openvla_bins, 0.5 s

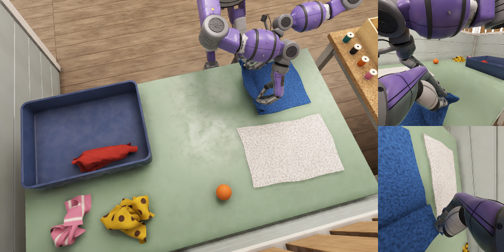R 305 -117 1072, -64 43 64, 48 87 -10, 0, tips 14 42 123, 22 46 124, 4 51 125, -13 47 122. L 261 -277 1135, -64 42 64, 2 -83 56, 0, tips 16 -38 125, 24 -53 126, 5 -52 126, -12 -47 122. Base. Camera 1040, 1 -37 -93

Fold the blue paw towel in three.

115 132 129 128 130 127 0 128 128 128 128 128 128 128 128 128 128 128 128 114 132 128 128 132 127 0 128 128 128 128 128 128 128 128 128 128 128 128 128 128 128
